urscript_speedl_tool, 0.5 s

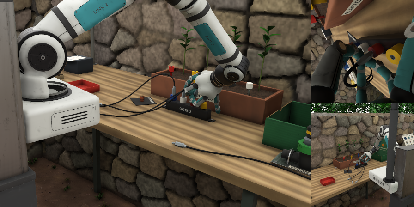R 154 395 1266, -45 58 67, -60 36 -72, 2, tips 0 -8 136, 113 -37 129, 4 11 134, -6 4 137, -32 -13 154. Base. Camera 476, 1 33 95, 100 -4 0

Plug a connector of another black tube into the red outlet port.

speedl(in_tool([0.004, 0.003, 0.002, 0.00, 0.00, 0.00]), a=5)
rq_move(255)
set_thumb([0.000, 0.000, 0.000])
set_index([0.000, 0.000, 0.000])
set_middle([0.000, 0.000, 0.000])
set_ring([0.000, 0.000, 0.000])
set_little([0.000, 0.000, 0.000])
set_base([0.000, 0.000, 0.000])
